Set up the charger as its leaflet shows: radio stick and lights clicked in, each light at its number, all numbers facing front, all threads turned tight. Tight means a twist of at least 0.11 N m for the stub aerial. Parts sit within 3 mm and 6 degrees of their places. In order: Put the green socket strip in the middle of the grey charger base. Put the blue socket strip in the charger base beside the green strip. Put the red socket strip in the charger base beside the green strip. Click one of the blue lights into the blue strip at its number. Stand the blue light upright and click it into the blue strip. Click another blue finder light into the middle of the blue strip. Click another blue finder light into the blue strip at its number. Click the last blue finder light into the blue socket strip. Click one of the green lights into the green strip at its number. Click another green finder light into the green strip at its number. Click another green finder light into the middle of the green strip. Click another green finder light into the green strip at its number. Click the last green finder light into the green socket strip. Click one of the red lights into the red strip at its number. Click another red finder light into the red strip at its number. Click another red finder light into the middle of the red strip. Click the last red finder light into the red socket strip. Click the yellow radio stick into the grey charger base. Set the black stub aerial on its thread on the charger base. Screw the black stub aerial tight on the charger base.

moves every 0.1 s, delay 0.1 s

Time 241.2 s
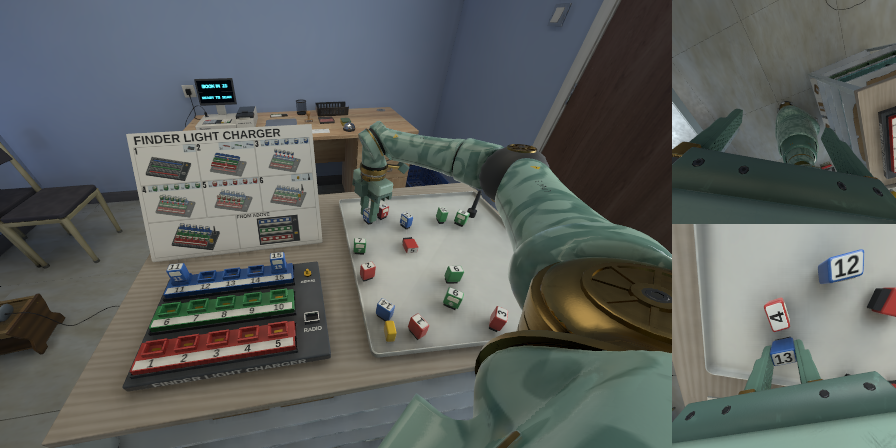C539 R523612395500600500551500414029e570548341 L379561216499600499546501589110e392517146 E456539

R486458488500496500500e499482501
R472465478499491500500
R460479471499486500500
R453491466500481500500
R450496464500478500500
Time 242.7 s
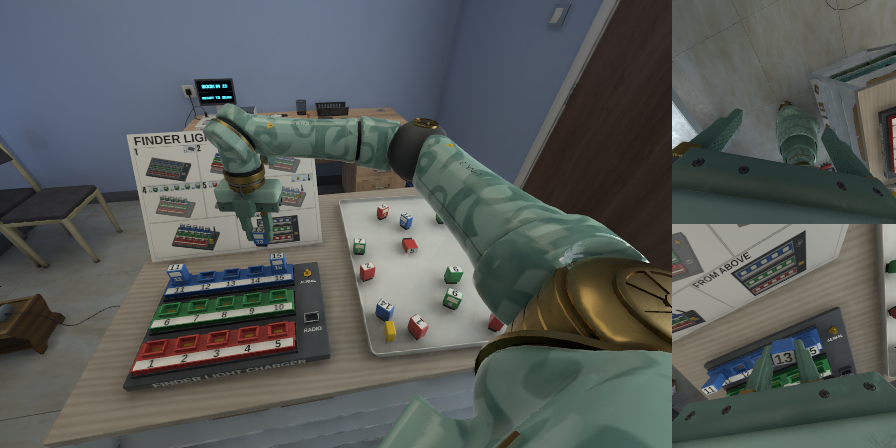C539 R457592349501600500600499499029e529539344 L379561216499600499546501589110e392517146 E456539

R472498479500490501500
R486499489
R496499497
R500499500
hold
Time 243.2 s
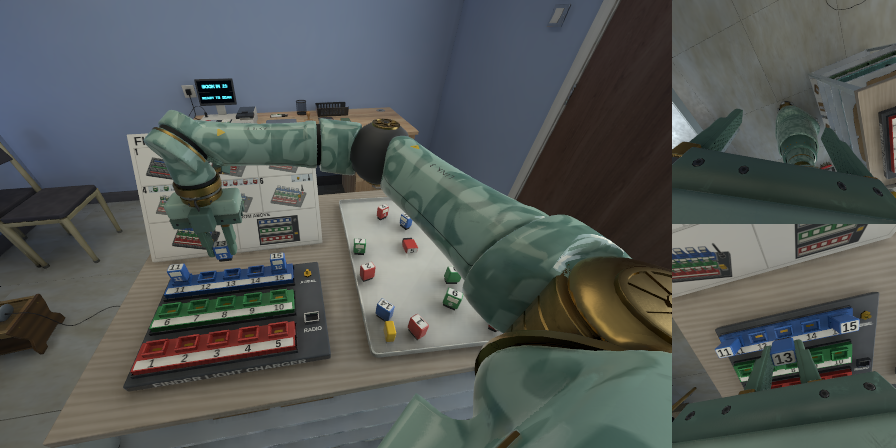C539 R444591340500600500599500515029e516539341 L379561216499600499546501589110e392517146 E456539

R501501500
R501510500
R501519500
R501522500
R501519500
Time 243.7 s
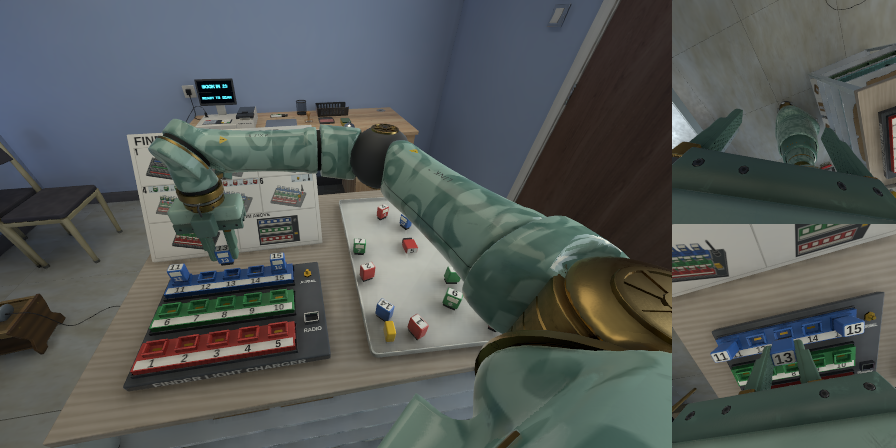C539 R444595340501600500599500515029e516541341 L379561216499600499546501589110e392517146 E456539

R500515500
R500511500
R501510500
R501511501
R501510501
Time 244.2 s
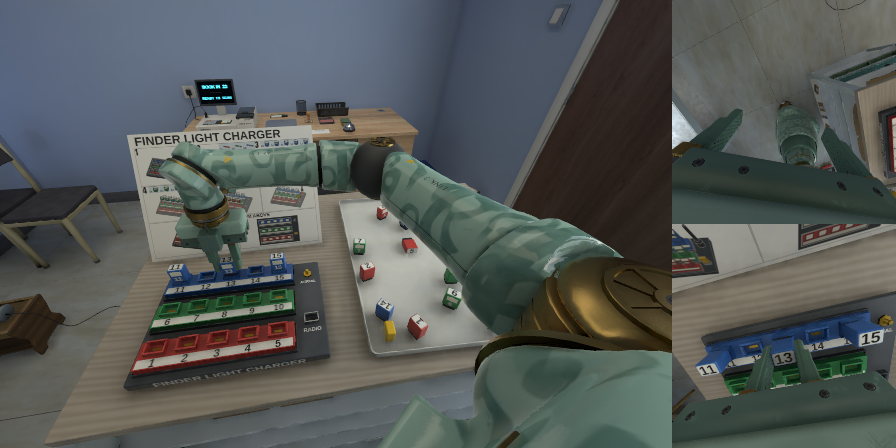C539 R444602340500600500599500515029e516546341 L379561216499600499546501589110e392517146 E456539

hold
hold
R501501501
R501497501
hold
hold
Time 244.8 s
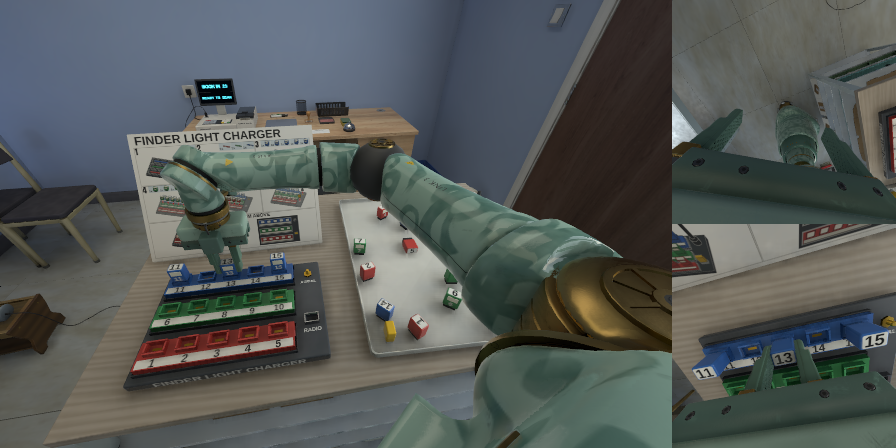C539 R444603340500600499599500515029e517546340 L379561216500600499546501589110e392517146 E456539

hold
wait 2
R500499501
R500501501501500500510
hold
hold
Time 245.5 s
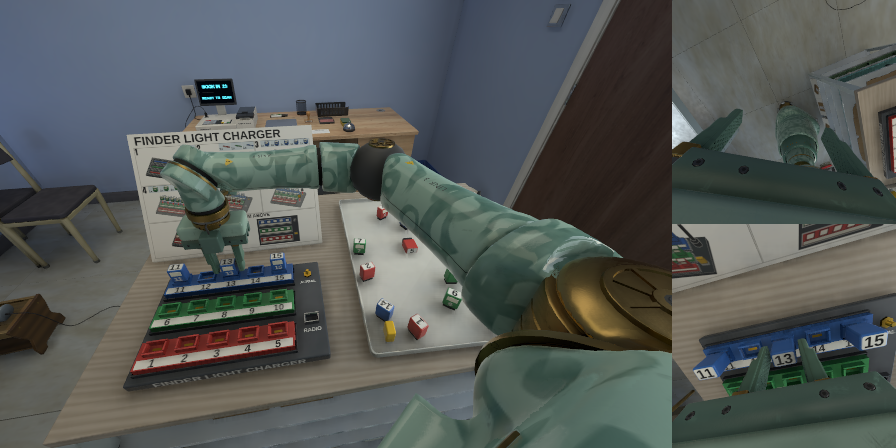C539 R444603340500600500599500515039e517546341 L379561216499600499546501589110e392517146 E456539

hold
R501496499
R501480499
R501461500
R504448501500498500500
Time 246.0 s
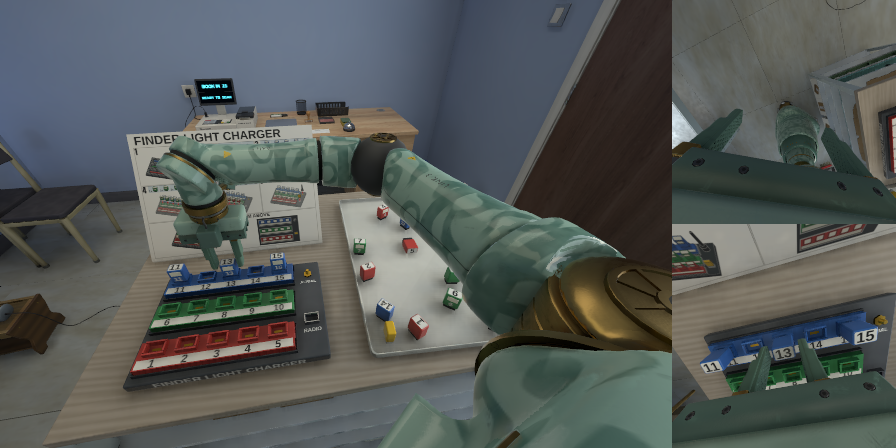C539 R444598340500600500599500515039e517544341 L379561216499600499546501589110e392517146 E456539

R511447504500496500503
R529467513500495500500
R547492522500495500500
R555507526499495500500
R555511527499495500500
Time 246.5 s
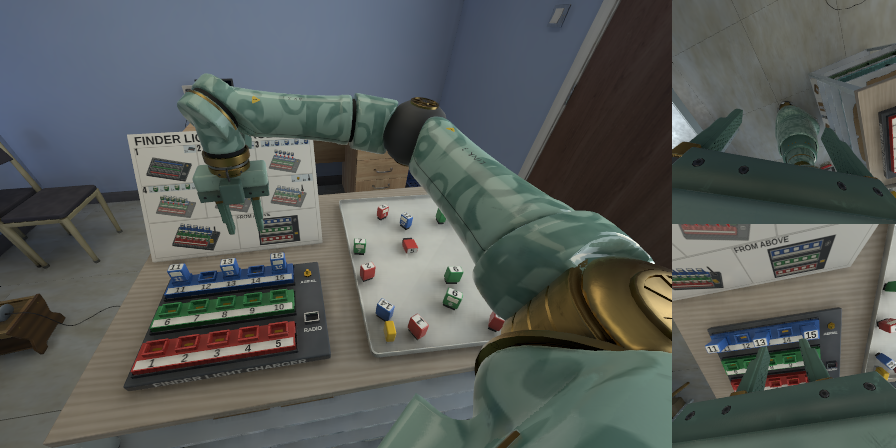C539 R459581347500600500598500522042e529532343 L379561216500600499546501589110e392517146 E456539

R556512527500494499500
R556512526500494499503
R555512526500494500500
R556513527500494500500
R555512526500494499500
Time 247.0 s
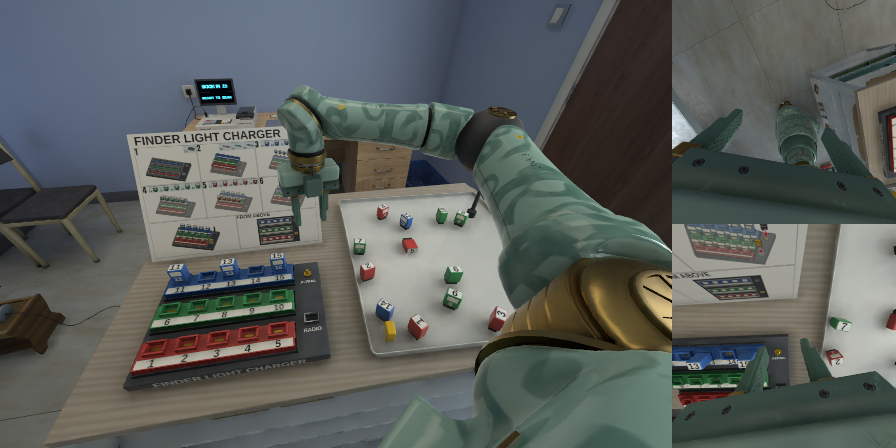C539 R489588361499600500594501533045e557536344 L379561216500600499546501589110e392517146 E456539

R555512527500494499500
R555512527501494499500
R555511526501495500500
R555511526500495500500
R555512527500495500500
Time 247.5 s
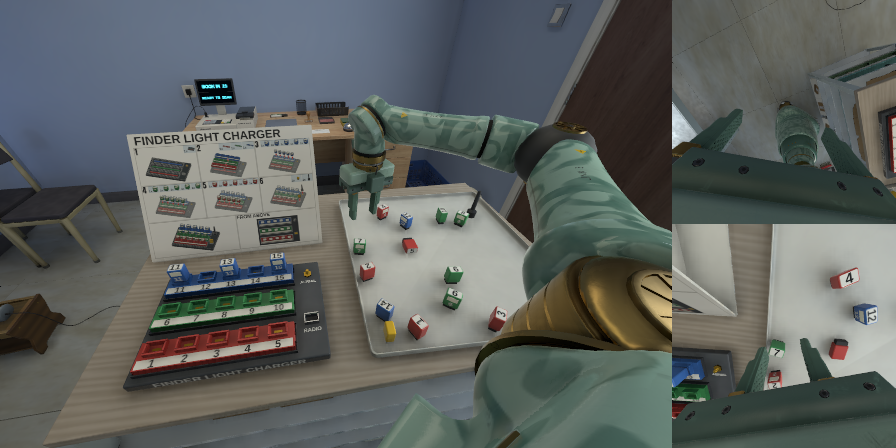C539 R519594376500600500590500543045e579539337 L379561216500600499546501589110e392517146 E456539

R555512527501495499500
R553511526501495499500
R544509521
R532506516501498500500
R518503508
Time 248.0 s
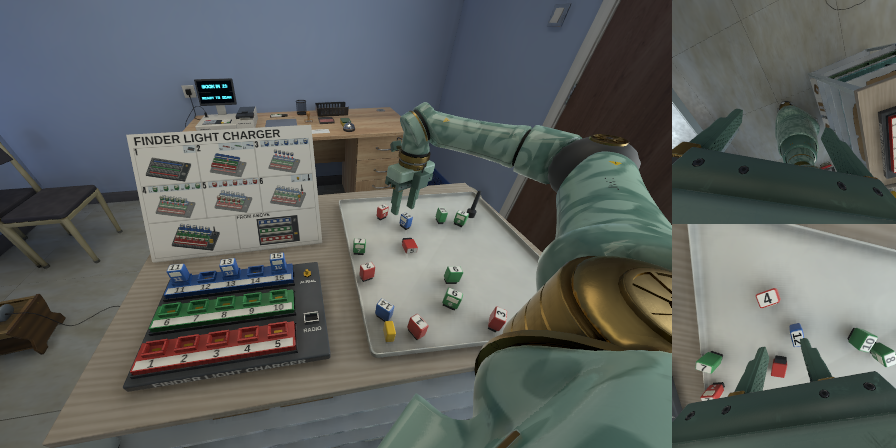C539 R546600388500600500587500550045e589541331 L379561216499600499546501589110e392517146 E456539

hold
R500499500
hold
hold
hold
R501509501
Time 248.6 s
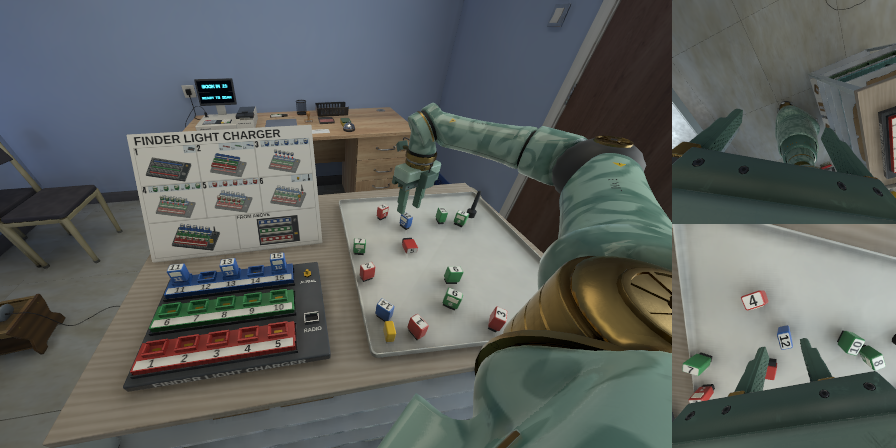C539 R549601390500600500586500551045e590541330 L379561216499600499546501589110e392517146 E456539

R501518501
R501522501
R501522500
R500516499
R500508500500500500460
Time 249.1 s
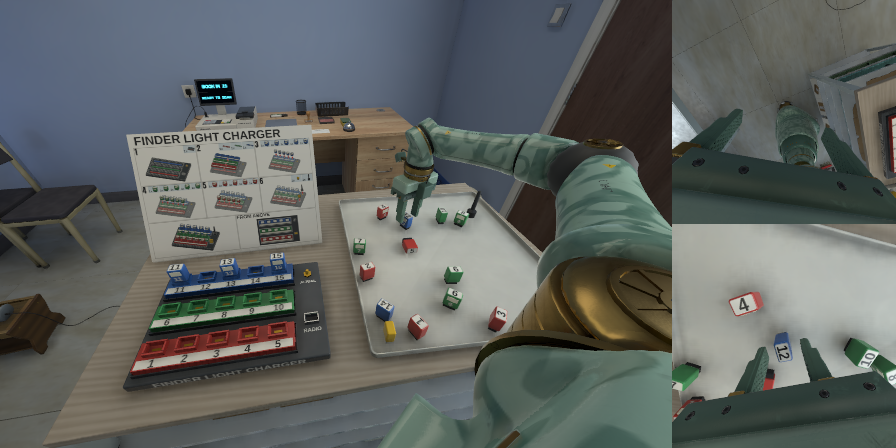C539 R549610390500600500586500551045e590543331 L379561216499600499546501589110e392517146 E456539

R500502500500500500460
R500500500500500500467
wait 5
R501499499
hold
hold
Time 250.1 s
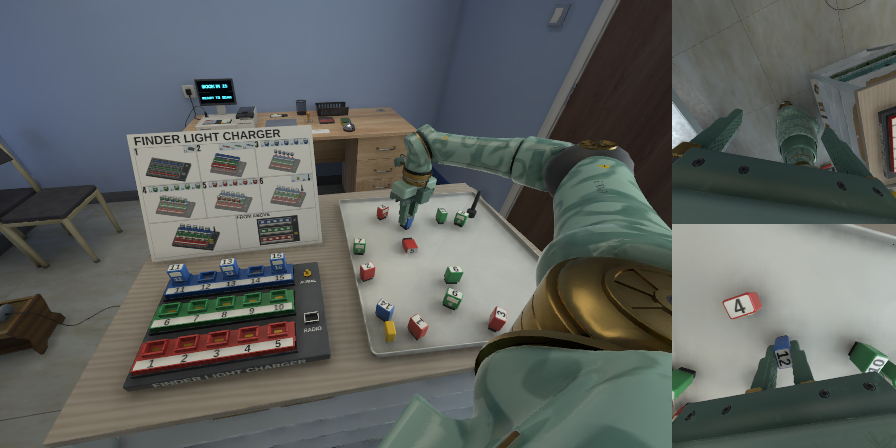C539 R549612390501600500586500551019e589543331 L379561216499600499546501589110e392517146 E456539

hold
R497481498
R489464494500498500500
R471465486500494500500
R454477478500489500500
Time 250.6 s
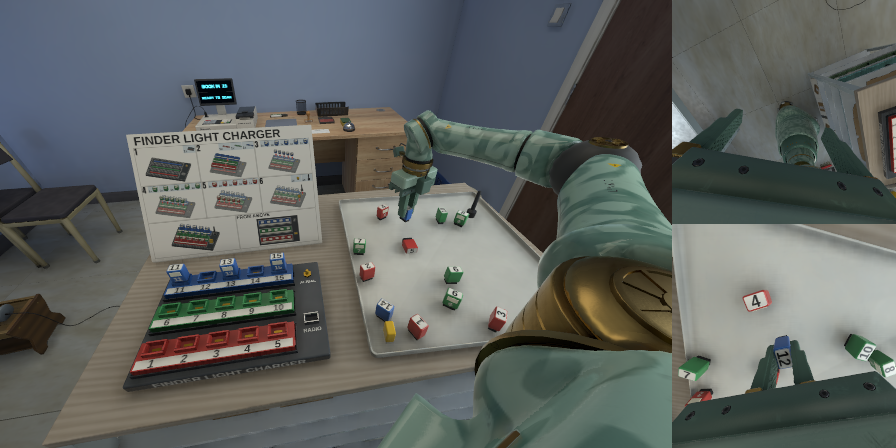C539 R546602388500600500585500553019e590542330 L379561216499600499546501589110e392517146 E456539

R444485475499486500500e481494513
R443490474499485500500e477491514
R442490473500483500500e472493515
R443491473500483500500e469495515
R443492473500483500500e464493515
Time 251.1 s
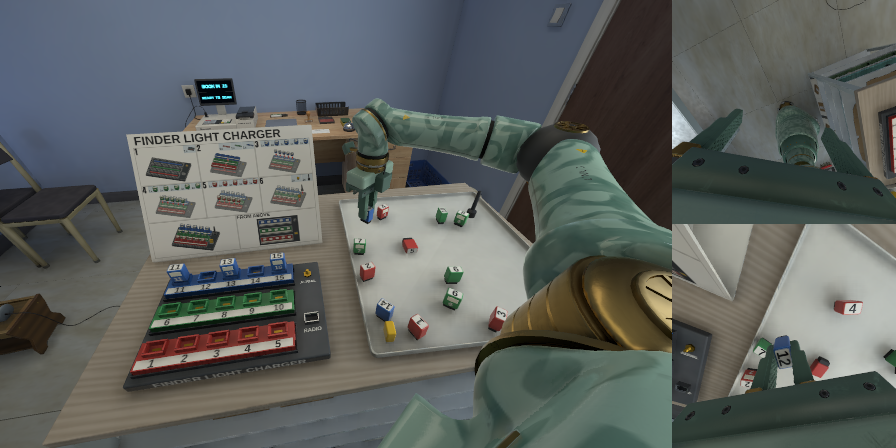C539 R515595375501600501567499574019e580539337 L379561216499600499546501589110e392517146 E456539

R443491474500482501500e461494514
R443491474500482501500
R443491474499482500500
R444491474500482500500
R443491473500481501500
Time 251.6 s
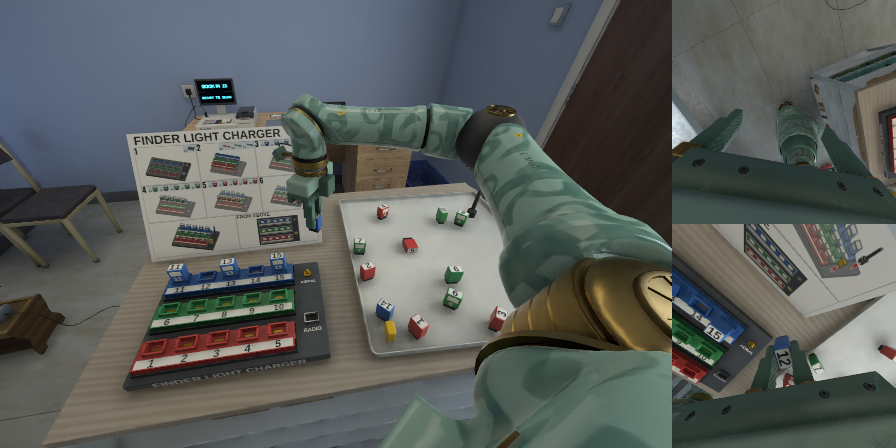C539 R484590361501600500539500592019e557535344 L379561216499600499546501589110e392517146 E456539

R443491474500482501500
R443490474500483501500
R443490474500483501500
R443491474500484501500
R444494475501485501500
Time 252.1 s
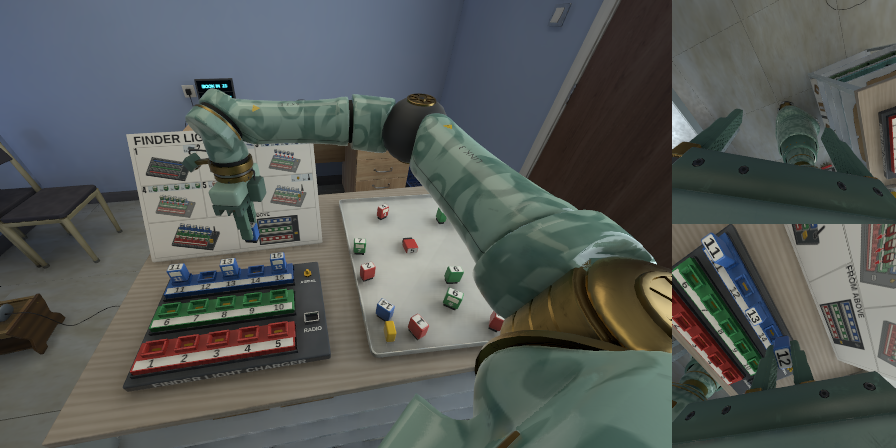C539 R453586347501600500506500600019e528531343 L379561216499600499546501589110e392517146 E456539

R447499477501486501500
R460510483500489501500
R477519490500493501500
R491515497
hold
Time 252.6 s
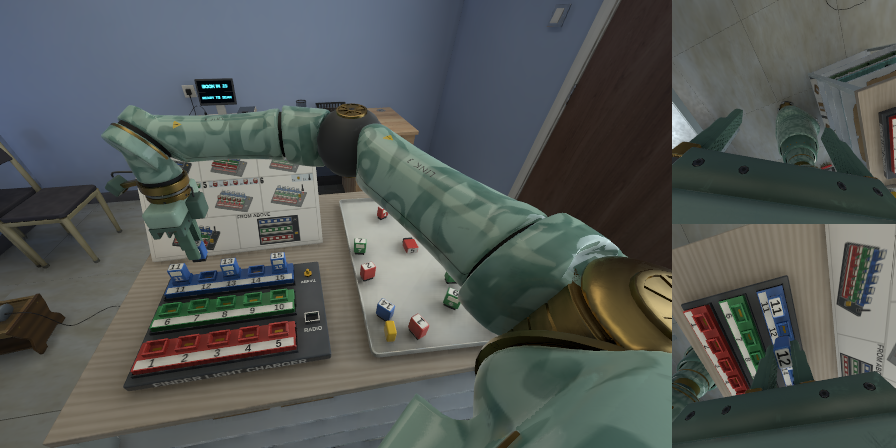C539 R432590338501600500486500599019e505532334 L379561216499600499546501589110e392517146 E456539

hold
hold
R502510500
R502520500
R502523501
